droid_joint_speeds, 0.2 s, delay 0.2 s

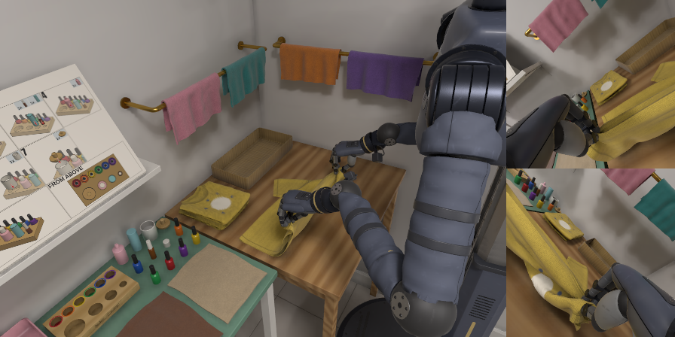R joints -33 12 -9 120 -9 -34 13, 360 -196 111, 26 -3 -96, 96 13 26, 0, tips 16 33 123, 21 47 125, 4 44 124, -13 47 121, -28 49 109. L joints -4 38 -47 122 -24 -57 61, 405 131 157, 29 -4 -96, -95 13 -29, 0, tips 14 -40 123, 22 -50 126, 4 -48 126, -12 -47 122, -27 -49 110. Torso joints 901. Base. Camera 123 816 858, 40 -71 -58, -89 -44 -8

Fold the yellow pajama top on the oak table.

[-0.16, 0.10, -0.09, -0.11, -0.29, 0.26, 0.34, 1.00, 0.000, 0.000, 0.000, 0.000, 0.000, 0.000, 0.000, 0.000, 0.000, 0.000, 0.000, 0.000, 0.000, 0.000, 0.000, -0.19, 0.01, -0.03, -0.05, -0.22, 0.07, 0.12, 1.00, 0.000, 0.000, 0.000, 0.000, 0.000, 0.000, 0.000, 0.000, 0.000, 0.000, 0.000, 0.000, 0.000, 0.000, 0.000, 0.002, 0.000, 0.000, 0.00]
